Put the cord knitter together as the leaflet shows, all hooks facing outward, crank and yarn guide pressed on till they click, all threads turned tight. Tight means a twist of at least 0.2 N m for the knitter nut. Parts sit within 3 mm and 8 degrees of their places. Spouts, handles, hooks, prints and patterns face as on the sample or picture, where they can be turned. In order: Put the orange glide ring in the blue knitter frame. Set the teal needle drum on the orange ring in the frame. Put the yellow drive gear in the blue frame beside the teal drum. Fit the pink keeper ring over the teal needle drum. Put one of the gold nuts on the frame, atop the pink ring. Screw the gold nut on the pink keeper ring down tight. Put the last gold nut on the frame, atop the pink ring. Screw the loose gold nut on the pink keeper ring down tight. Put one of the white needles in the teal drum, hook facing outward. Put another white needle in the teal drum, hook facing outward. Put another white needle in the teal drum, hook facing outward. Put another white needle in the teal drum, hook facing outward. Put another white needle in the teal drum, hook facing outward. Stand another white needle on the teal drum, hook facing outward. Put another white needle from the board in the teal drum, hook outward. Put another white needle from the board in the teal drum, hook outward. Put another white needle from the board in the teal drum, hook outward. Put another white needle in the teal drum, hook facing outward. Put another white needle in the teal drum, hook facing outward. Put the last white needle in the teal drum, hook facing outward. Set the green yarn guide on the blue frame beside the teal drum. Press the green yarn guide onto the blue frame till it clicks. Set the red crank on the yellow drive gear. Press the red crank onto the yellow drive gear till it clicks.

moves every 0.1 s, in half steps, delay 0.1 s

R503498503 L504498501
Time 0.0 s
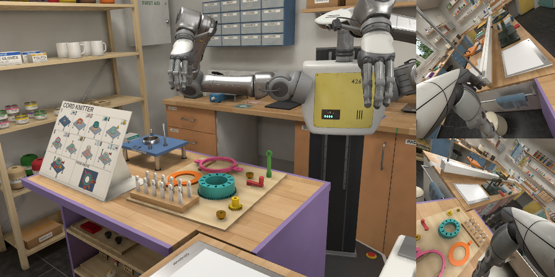C517 R482540552500600500475500403103t509490633i525612635m507613635r489613631e481551639 L593539456500600500525500597104t509510633i525388635m507387635r489387631e684519492

B500497497
B499488489
R499498502 L499498504 B497476479
B496465469
B495456460
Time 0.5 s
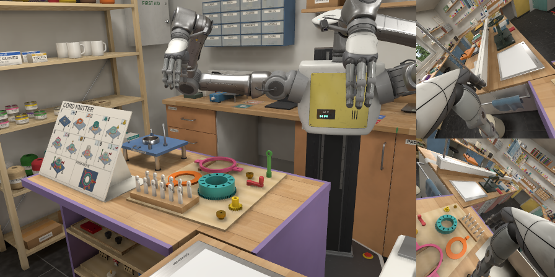C517 R474540561500600501471500404103t509490633i525612635m507613635r489613631e477551646 L581539460500600501529500596104t509510633i525388635m506387635r489387631e675519492

B493449453
B492444449
B492442447
B493443447
B493446450
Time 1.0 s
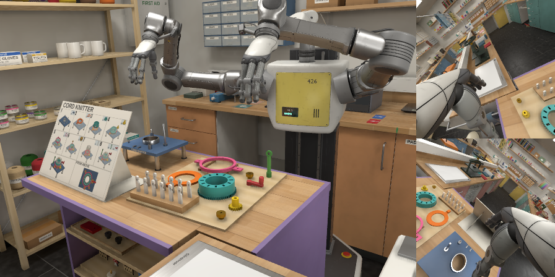C517 R438540604500600500454500411103t509490633i525612635m507613635r489613631e459551684 L525539486501600500546500589104t509510633i525388635m507387635r489387631e627519499

B494452456
B495460464
B496470472
B498482483
hold
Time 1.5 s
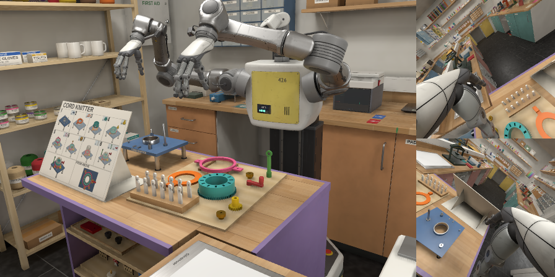C517 R418540641500600500442500418103t509490633i525612635m507613635r489613631e449551720 L487539512501600500558500582104t509510633i525388635m507387635r489387631e587519511

hold
hold
hold
hold
hold
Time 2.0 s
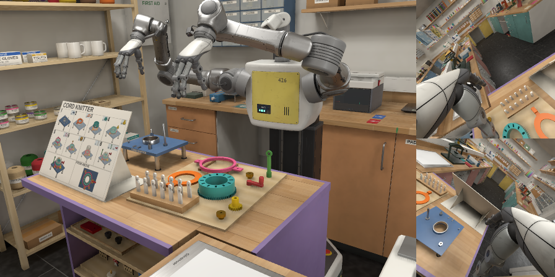C517 R418540641500600500442500419103t509490633i525612635m507613635r489613631e449551723 L487539512500600500558500581104t509510633i525388635m506387635r489387631e584519512

hold
hold
hold
hold
E503499
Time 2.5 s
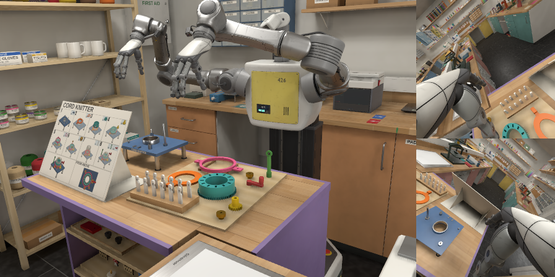C517 R418540642500600500442500419103t509490633i525612635m507613635r489613631e449551723 L487539512500600500558500581104t509510633i525388635m506387635r489387631e584519513

E520496
E550490
E584483
E612478
E625475
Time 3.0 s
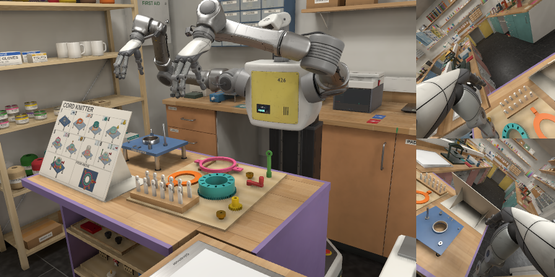C517 R418540642500600500442500419103t509490633i525612635m507613635r489613631e449551723 L486539512500600500558500581104t509510633i525388635m507387635r489387631e584519513

E620476
E599480
E564487
hold
hold
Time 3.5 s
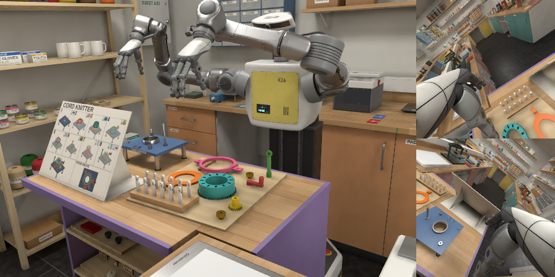C517 R418540642500600500442500419103t509490633i525612635m507613635r489613631e449551723 L486539512500600500558500581104t509510633i525388635m506387635r489387631e584519513

hold
hold
hold
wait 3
R503498497500496503500
R502498491503492506500
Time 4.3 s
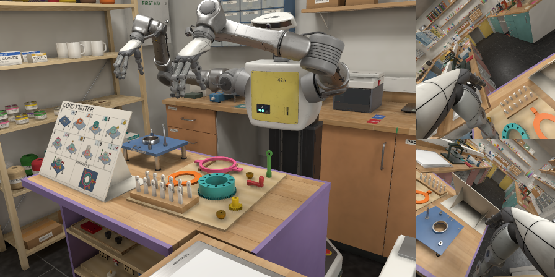C517 R417540642500600500442500418103t509490633i525612635m507613635r489613631e449551723 L486539512500600500558500581104t509510633i525388635m507387635r489387631e584519513

R504498484503490508500
R503498479503486511500
R502498474503482514500
R500498470506478517500
R501498466508474521500
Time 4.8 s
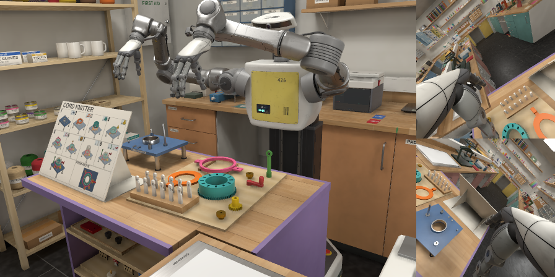C517 R417540636490599503454498411103t509490633i525612635m507613635r489613631e448548722 L486539512500600500558500581104t509510633i525388635m506387635r489387631e584519513

R501500460508468524500
R501502457508466527500
R501502455510462528500
R501502449511458532500
R501504446513456536500
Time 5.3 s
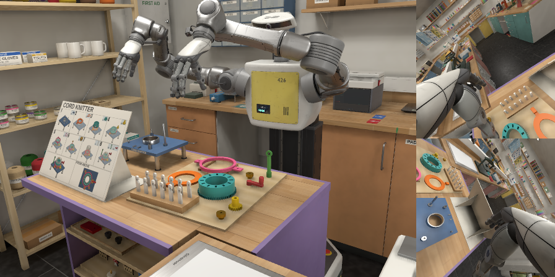C517 R415541625465594506484500401103t509490633i525612635m507613635r489613631e448541720 L486539512500600500558500581104t509510633i525388635m507387635r489387631e584519513

R501506446513452539500e501466487
R501508446514450540500e501468487
R499508445514448543500e505460488
R501510443516444545500e507456487
R502512445518442549500e509454487
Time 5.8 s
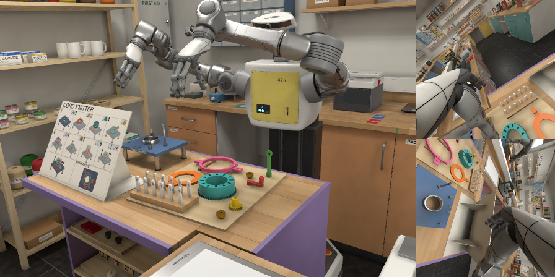C517 R413543609433574494527517405103t509490633i525612635m507613635r489613631e449530716 L486539512500600500558500581104t509510633i525388635m507387635r489387631e584519513

R504512446518440552500
R505512450519438553500
R507512454518438554500e519448491
R508514459518436557500e524444492
R511514467518436560500e528444493
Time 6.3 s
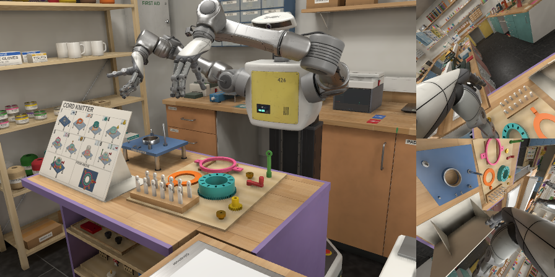C517 R412545593417539461555553436103t509490633i525612635m507613635r489613631e452517713 L486539512500600500558500581104t509510633i525388635m507387635r489387631e584519513

R513514474518434560500e534444493
R516510482515434560500e538444494
R518508492514436562500e539446496
R523504502513436566500e541448497
R527496512508436570500e547450500
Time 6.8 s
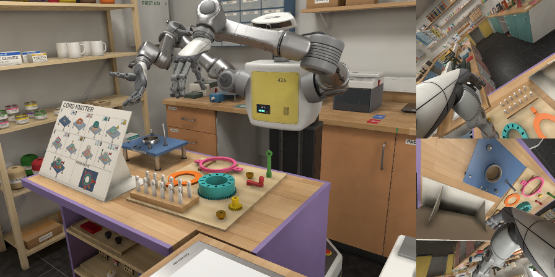C517 R416547586441506419539590478103t509490633i525612635m507613635r489613631e462502712 L486539512500600500558500581104t509510633i525388635m506387635r489387631e584519513

R532478519499434572500e550454502
R534458513490442558500e538468506
R537452501486458530500e516490506
R532458492487474502500e493510507
R529472489492484485500e479522505
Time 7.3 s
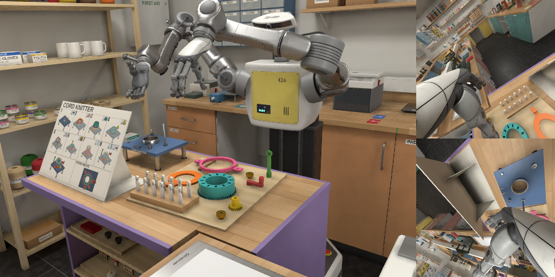C517 R426538587488482402502598482103t509490633i525612635m507613635r489613631e473492714 L487539512500600500558500581104t509510633i525388635m506387635r489387631e584519513

R525488491499490477500e473528505
R524500495505492474500e469532504
R523512502510494477500e469534504
R522522509515494484500e470534505
R523526516520490494500e473536508
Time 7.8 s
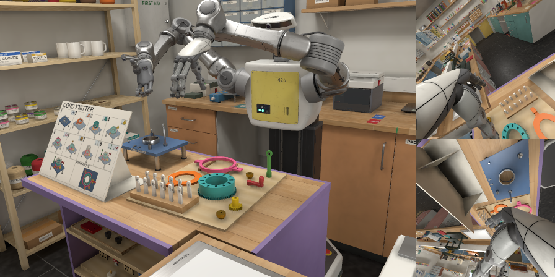C517 R433538586493488401522597487103t509490633i525612635m507613635r489613631e468498717 L486539512500600500558500581104t509510633i525388635m506387635r489387631e584519513

R531528526523480510500e475538512
R538524532522466529500e478542515
R544518535520454540500e479542516
R544514535516448547500e481540512
R541512535515448549500e481536509
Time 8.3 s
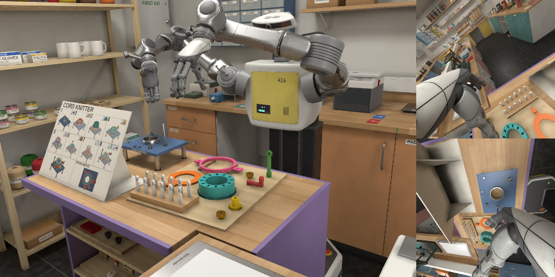C517 R443546594521509403501600510103t509490633i525612635m507613635r489613631e464507721 L486539512500600500558500581104t509510633i525388635m506387635r489387631e584519513

R534514534515448549500e479536505
R523516534518450549500e476536500
R513520533519454547500e476532494
R503520532520458546500e477526492
R496516531522460544500e475524488
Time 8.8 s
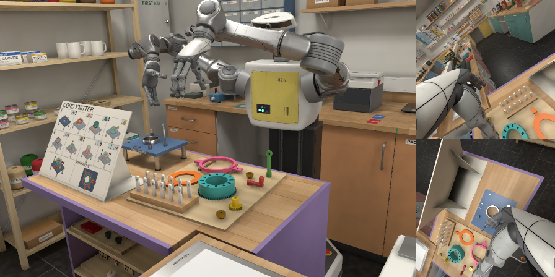C517 R449554605550540424452587514103t509490633i525612635m507613635r489613631e461515724 L486539512500600500558500581104t509510633i525388635m506387635r489387631e584519513

R488512530523464543500e475522488
R484510529523468540500e477518484
R477506528523470540500e480514484
R473500527524474539500e479510481
R471496525524478536500e479508481
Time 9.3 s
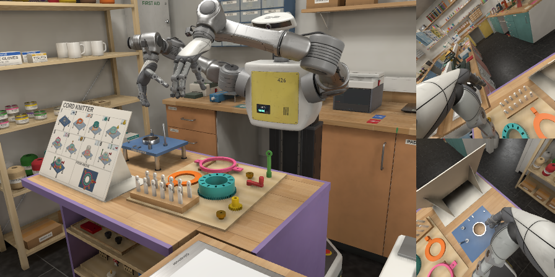C517 R443559615547574451420559511103t509490633i525612635m507613635r489613631e457520722 L486539512500600500558500581104t509510633i525388635m506387635r489387631e584519513

R470490524524480533500e482504481
R470486521522484532500e484502482
R470482521521486530500
R471478520520488529500
R475478518519492526500
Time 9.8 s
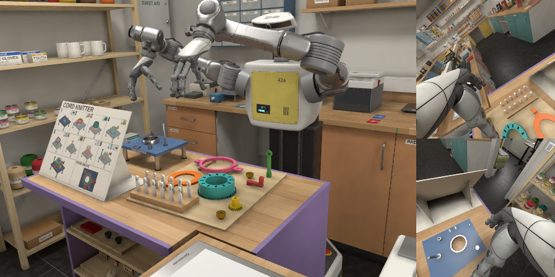C517 R433557623528593475405531507103t509490633i525612635m507613635r489613631e454521719 L486539512500600500558500581104t509510633i525388635m507387635r489387631e584519513

R477476517518494522500
R478474515516494521500
R481474515515496519500
R484476515515498516500
R486478512512498514500
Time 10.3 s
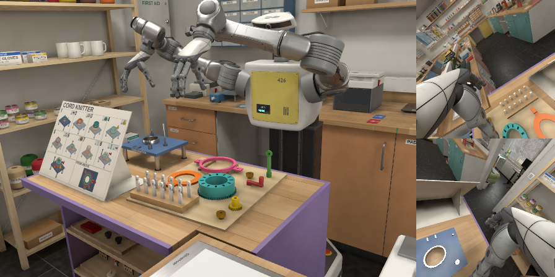C517 R425552628510599491401511506103t509490633i525612635m507613635r489613631e452520716 L486539512500600500558500581104t509510633i525388635m507387635r489387631e584519513

R491480510509498511500
R492482509507500510500
R495486509506500508500
R496488507505500507500
R499492504
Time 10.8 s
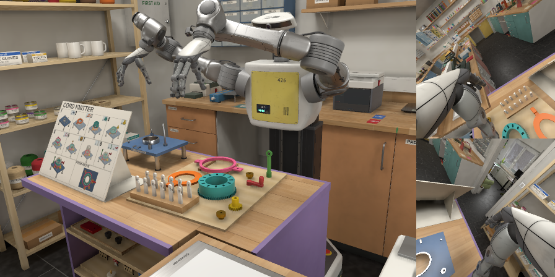C517 R421548631502600499400502506103t509490633i525612635m507613635r489613631e451519714 L486539512500600500558500581104t509510633i525388635m507387635r489387631e584519513

R501494501501500501500
R503496500501500501500
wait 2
R504498501
hold
R504498501
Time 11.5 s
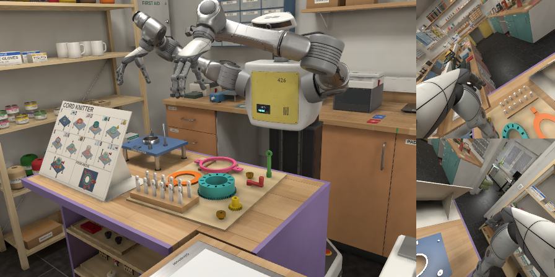C517 R420547631500600500400500506103t509490633i525612635m507613635r489613631e451519714 L486539512500600500558500581104t509510633i525388635m506387635r489387631e584519513

R507496501
hold
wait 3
Rr500495501
Rr499471498
Ri501500500r499437474
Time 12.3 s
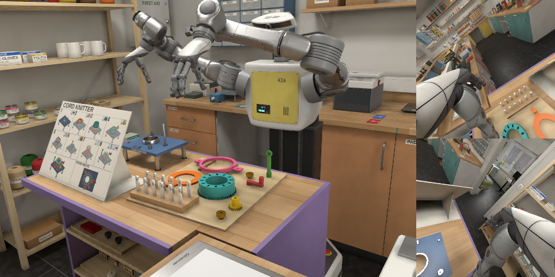C517 R421547631500600500400500506103t509490633i525612635m507613635r489612632e451519714 L486539512500600500558500581104t509510633i525388635m506387635r489387631e584519513

Rr500440447
Rr506467450
Rr502495471
Rr500500490
Rr500500494
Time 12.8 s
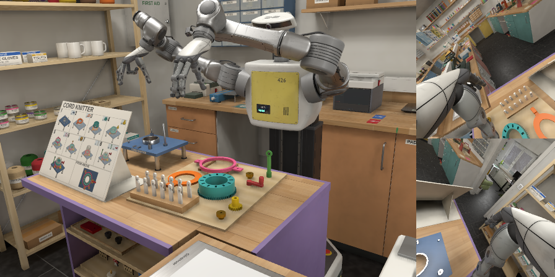C517 R421547631500600500400500506103t509490633i526612635m507613635r490543577e451519714 L486539512500600500558500581104t509510633i525388635m507387635r489387631e584519513

R504498498500502500500t501505501i500497501m500497500 L507498498
R507498490500504500500t501508501i500493501m500494500 L515498492500498500500
R512498475500510500500t502510500i500490500m500491500 L526498483500494500500
R518496454500516500500t502510500i500490499m500490500 L544498470500490500500
R524498438500522500500t502510500i500491499m500489500 L561498458500486500500
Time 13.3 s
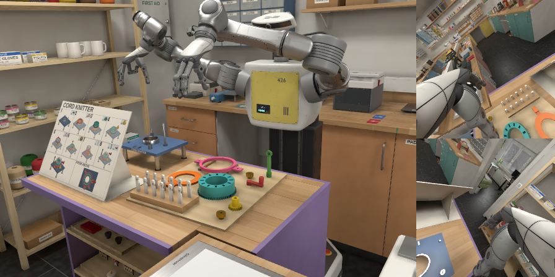C517 R422547629500600500400500510091t510498634i526604636m506607635r490544571e449519710 L489539511500600500557500582104t509510633i525388635m507387635r489387631e586519512

R528500428500524500500t502510500i500491500m500489500e467476406 L569500452500486500500
R527498427501526501500t502510500i500490500m500489500e482454404 L570498451500484500500
R529494421501528501500t502510500i500490500m500490500e496434398 L579496447500482500500
R532496412500532500500t502510500i500490500m500490500e504430387 L588496440500482500500
R533496405499534501500t502509500i500490500m500489500e511436376 L594498434500480500500
